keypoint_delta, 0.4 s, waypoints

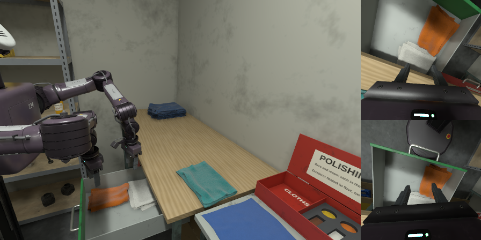R -359 535 678, -2 100 7, -70 -6 71, 56. L -228 535 806, -5 100 5, -70 -7 71, 56. Base. Camera 1441, 1 34 94, 100 -3 0

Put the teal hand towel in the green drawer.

R499500501 L499500501 B519483518
